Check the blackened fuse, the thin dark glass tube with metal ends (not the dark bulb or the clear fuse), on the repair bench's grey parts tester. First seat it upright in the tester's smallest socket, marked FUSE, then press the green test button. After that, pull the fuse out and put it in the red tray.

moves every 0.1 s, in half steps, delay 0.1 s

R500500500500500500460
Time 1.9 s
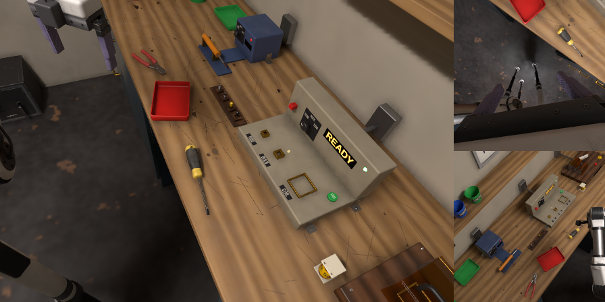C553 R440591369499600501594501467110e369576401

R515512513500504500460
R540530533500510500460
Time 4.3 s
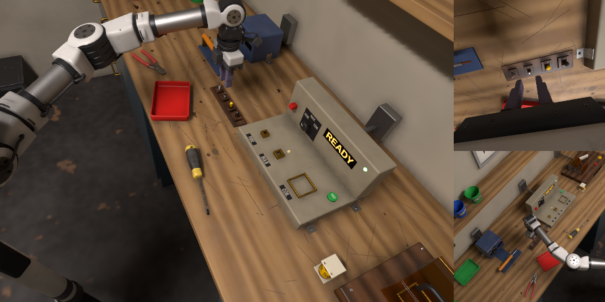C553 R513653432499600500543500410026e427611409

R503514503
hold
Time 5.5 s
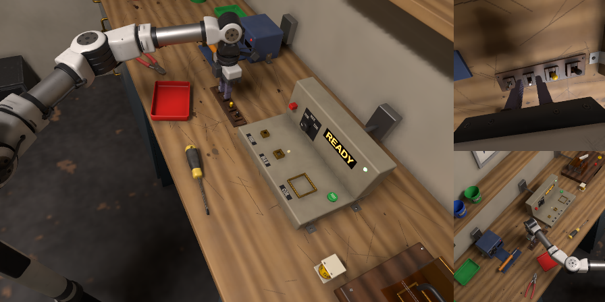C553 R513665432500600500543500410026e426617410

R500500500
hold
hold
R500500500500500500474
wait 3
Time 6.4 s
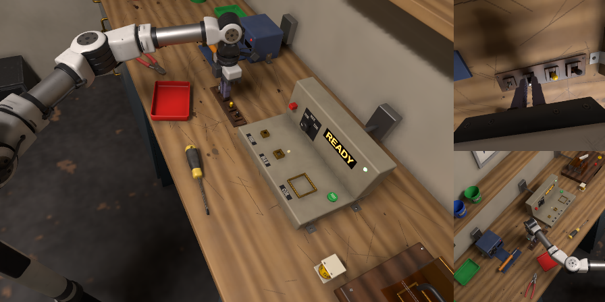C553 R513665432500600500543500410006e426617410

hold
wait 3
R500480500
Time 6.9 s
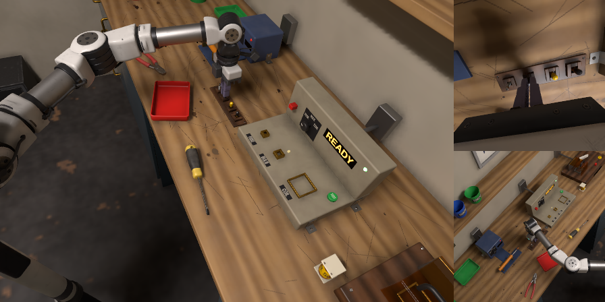C553 R513665432500600500543500410005e426617410

R500458500
R504434493
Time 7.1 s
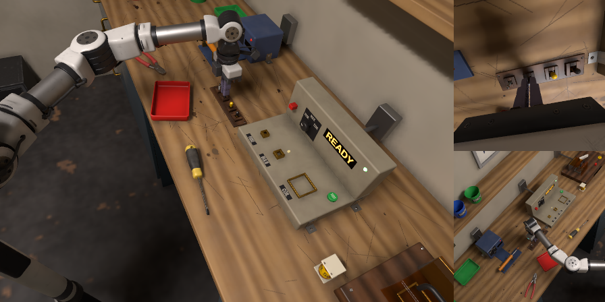C553 R513662432500600500543500410005e426617410

R510422482
R525428460
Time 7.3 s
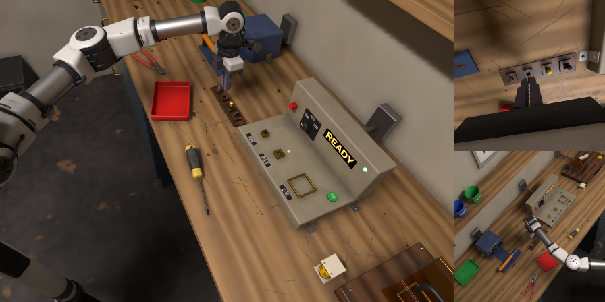C553 R513655431500600500543499410005e427613409

R541446435
R555470419
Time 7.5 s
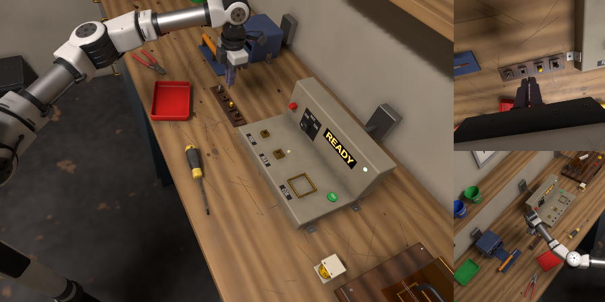C553 R517647426500600500543500410005e430609407

R560486410
R561498406
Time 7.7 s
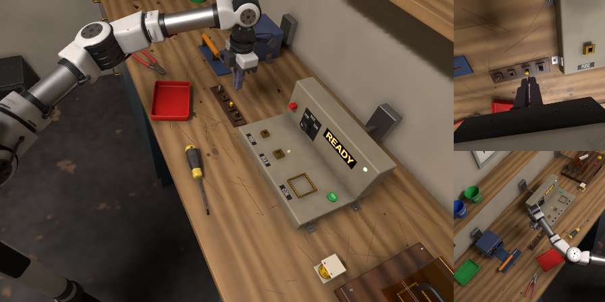C553 R523645417500600500543500410005e435607404

R561502406
R559502411
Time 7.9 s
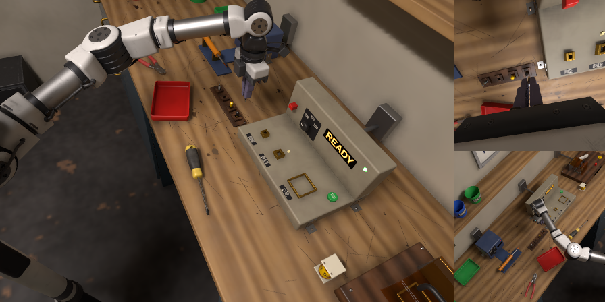C553 R529645407500600500543500410005e440606400

R555502417
R545502430
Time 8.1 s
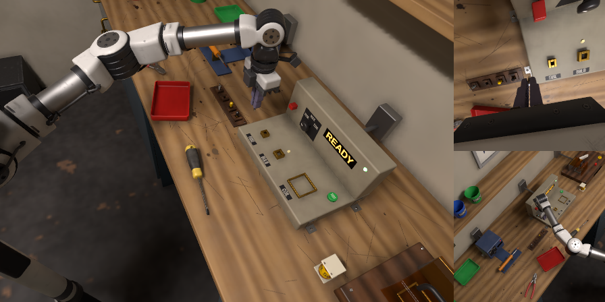C553 R535645398500600500543500410005e446606395

R536502444
R524500463
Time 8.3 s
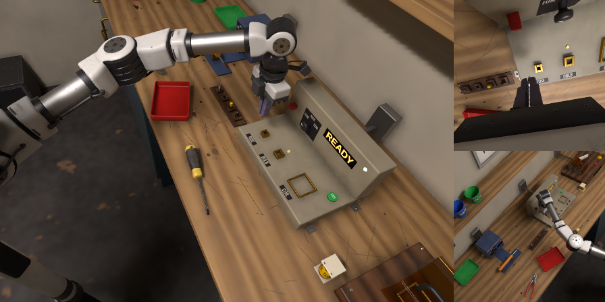C553 R540645391500600500543500410005e451606390

R515500478
hold
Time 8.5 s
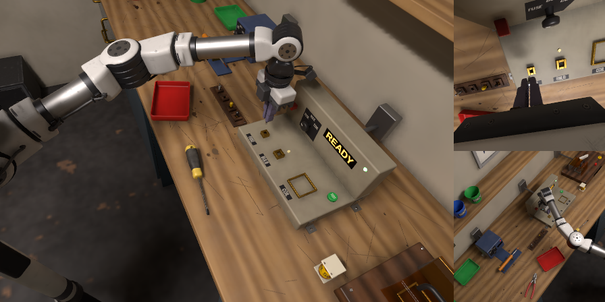C553 R542645388500600500543500410005e454606387

hold
R500500500
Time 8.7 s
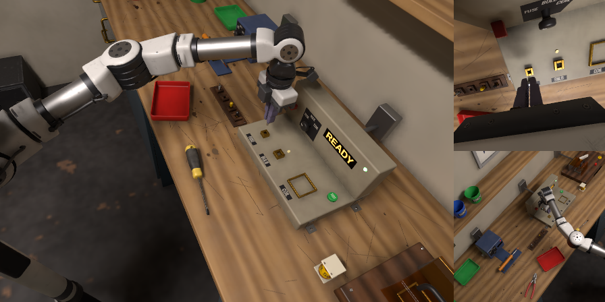C553 R543645387500600500543500410005e455606386

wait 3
R500520500
R500540500
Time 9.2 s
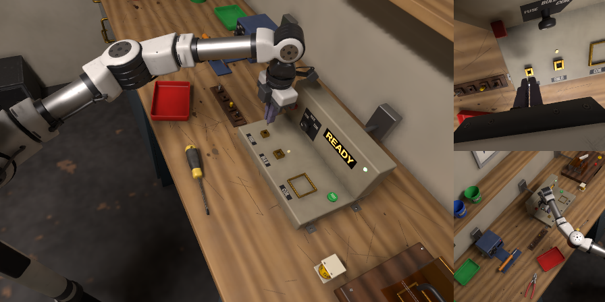C553 R543645387500600500543500410005e455606386

R499540502
R500524500
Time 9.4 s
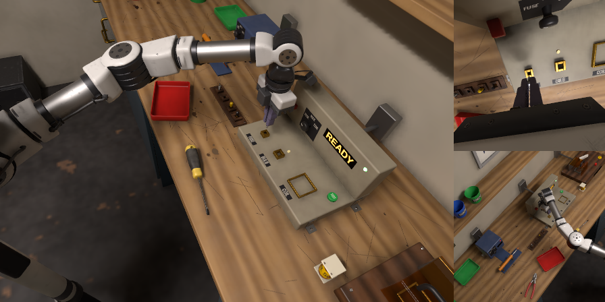C553 R543649387500600500543500410005e454608387

R501510498
hold
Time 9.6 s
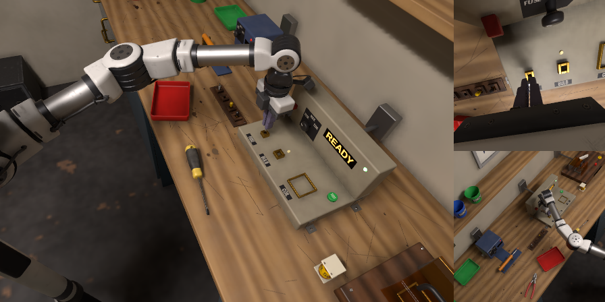C553 R543652387500600500543500410005e454610388

hold
hold
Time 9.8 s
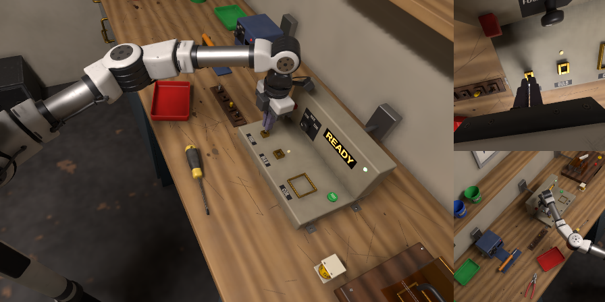C553 R543652387500600500543500410005e454610388

hold
R500506500
R499512502
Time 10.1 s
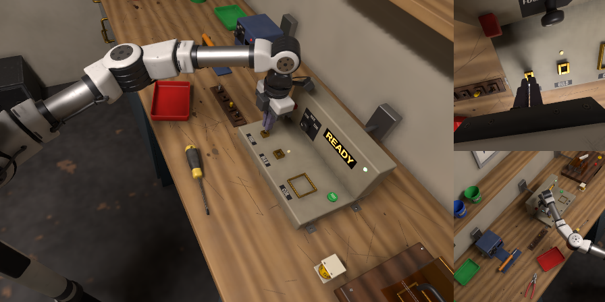C553 R543652387500600500543500410005e454610388

R499514502
R500514500
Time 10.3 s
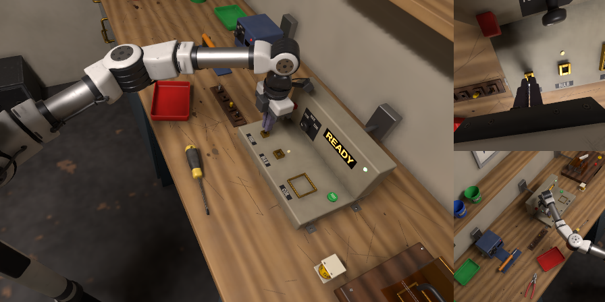C553 R543654387500600500543500410005e454610389

R500514500
R500514500
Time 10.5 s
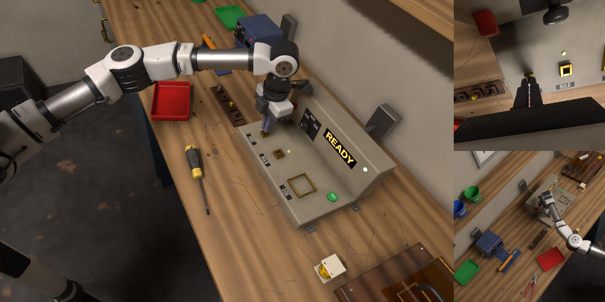C553 R543655387500600500543500410005e454611389

hold
hold
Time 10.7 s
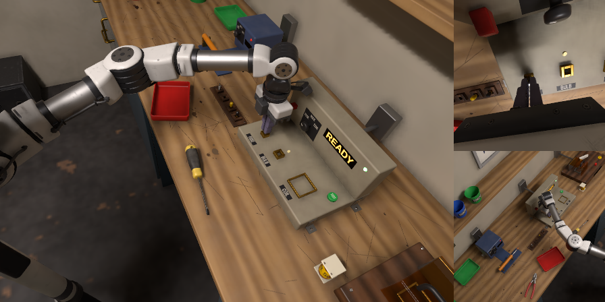C553 R543656387501600500543500410005e454612389

hold
R500504500499500502521
hold
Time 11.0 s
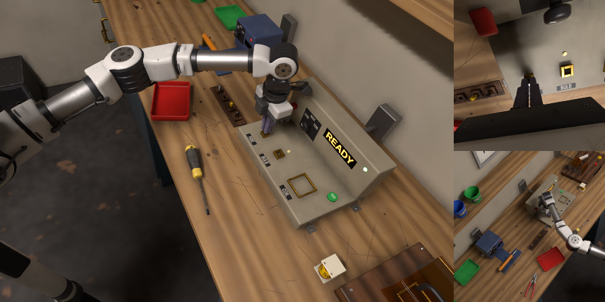C553 R543656387501600500543500410005e453612389

hold
hold
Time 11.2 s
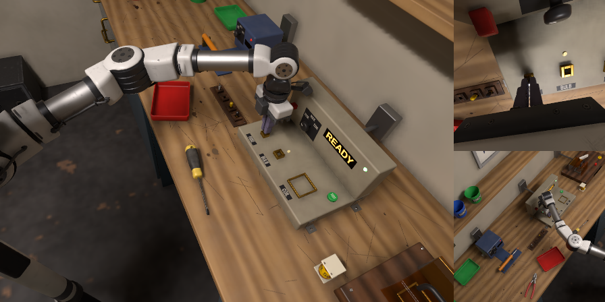C553 R543656387500600500543500410005e454612389

hold
hold
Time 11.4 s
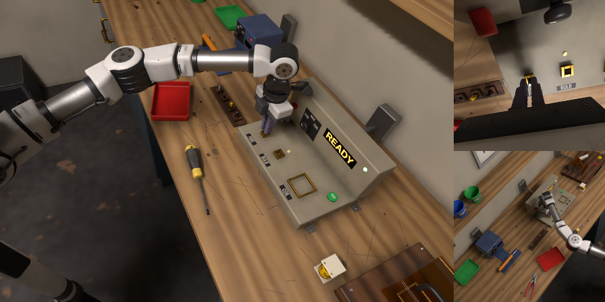C553 R543656387500600500543500410016e454612389

R500500500
hold
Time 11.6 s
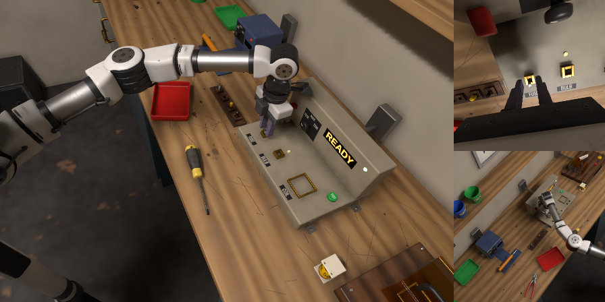C553 R543657387500600500543500410026e454612389

R500490500
R500468500
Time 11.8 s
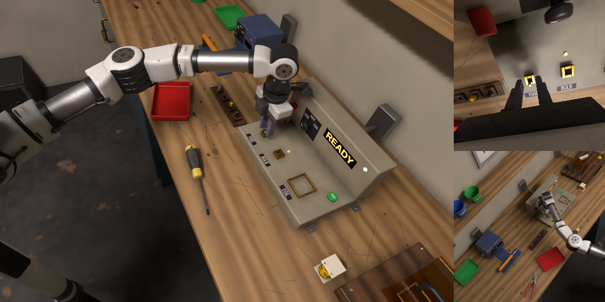C553 R543657387500600500543500410026e454612389

R507454492501500498500
R517454478501500496500
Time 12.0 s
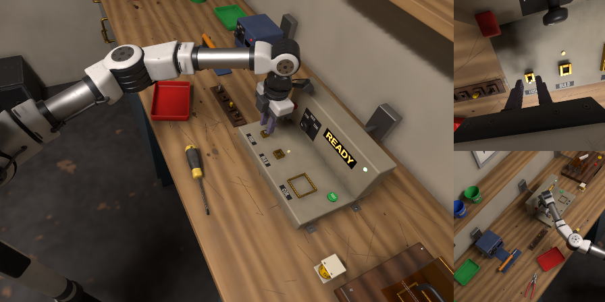C553 R543653387500600500543500410026e454611388

R534466458502502492500
R553482439506506487500
